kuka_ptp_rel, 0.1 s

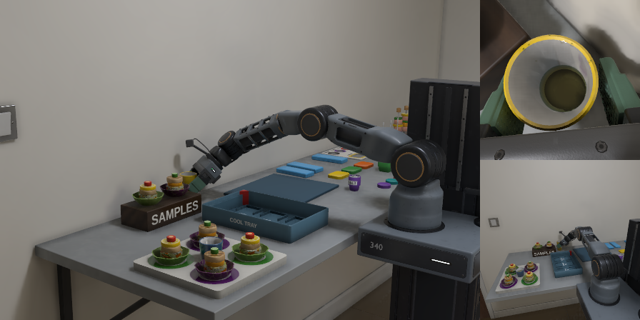R joints 91 70 45 56 49 91, 172 -705 56, 63 -42 -66, -56 -83 0, 68. Torso joints 511. Base. Camera 1643 626 609, -77 -59 -23, -61 79 1

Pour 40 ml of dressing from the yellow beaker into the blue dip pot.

PTP_REL {A1 0.00, A2 -0.94, A3 0.40, A4 -0.37, A5 0.30, A6 0.57}
